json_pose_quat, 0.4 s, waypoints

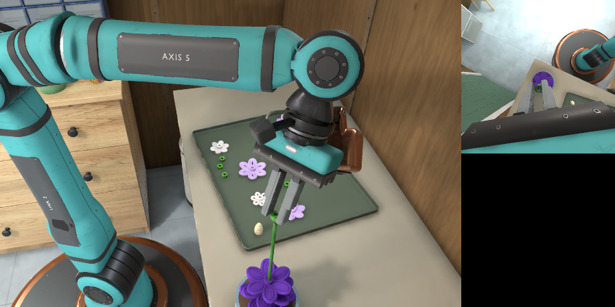R 338 -321 311, -37 -20 -91, -46 89 -1, 16. Camera 129 -660 785, 28 68 -67, 93 -38 -1
{"arm": {"position": [0.338, -0.321, 0.311], "rotation": [0.207, 0.228, -0.950, 0.055], "gripper": 0.016}}

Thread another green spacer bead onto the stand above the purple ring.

{"arm": {"position": [0.336, -0.324, 0.221], "rotation": [0.208, 0.228, -0.950, 0.056], "gripper": 0.015}}
